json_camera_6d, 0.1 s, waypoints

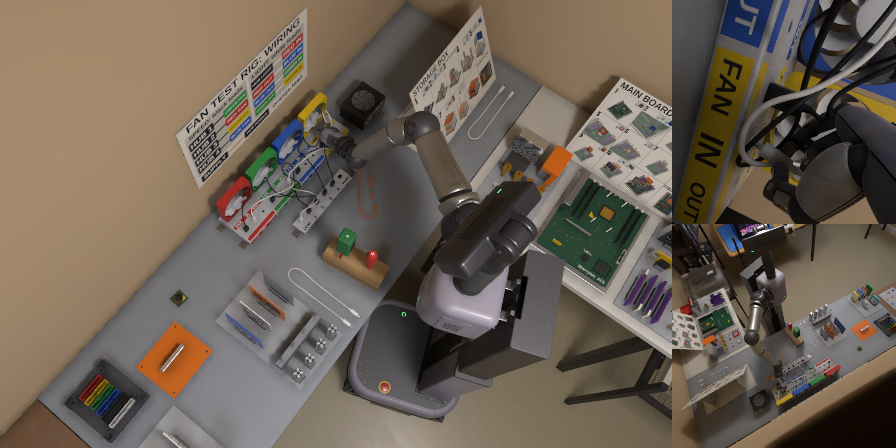R -14 -309 1827, 12 -56 82, -97 -23 -2, 0, tips 14 34 90, 15 51 92, 5 38 53, -9 36 47. Base. Camera 2443, 5 -36 -93
{"arm": {"position": [-0.014, -0.309, 1.827], "rotation": [-0.199, 0.796, 0.571, -0.973, -0.231, -0.017], "gripper": 0.000, "thumb": [0.014, 0.034, 0.090], "index": [0.015, 0.051, 0.092], "middle": [0.005, 0.038, 0.053], "ring": [-0.009, 0.036, 0.047]}, "base": [0.000, 0.000, 0.000]}

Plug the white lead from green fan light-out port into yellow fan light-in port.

{"arm": {"position": [-0.014, -0.308, 1.831], "rotation": [-0.195, 0.795, 0.574, -0.974, -0.226, -0.018], "gripper": 0.001, "thumb": [0.021, 0.061, 0.061], "index": [0.024, 0.018, 0.060], "middle": [0.005, 0.038, 0.052], "ring": [-0.009, 0.037, 0.046]}, "base": [-0.001, 0.000, 0.000]}
